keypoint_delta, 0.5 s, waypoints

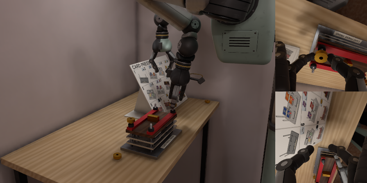R 113 210 1140, 1 100 0, 97 -1 -25, 31, tips 0 -25 145, 23 96 135, 0 23 147, -23 102 129. L 142 312 940, -20 98 5, -25 0 -97, 23, tips 0 22 145, 23 -84 143, 0 -20 147, -23 -79 145. Base. Camera 1250, 0 27 96, 100 2 0

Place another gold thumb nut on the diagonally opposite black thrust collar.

R500500500495500501504500499t500500500i500504496m500500500r500499500 L499501500505501514497501485t500493498i500495497m500511497r500500500 B500500500
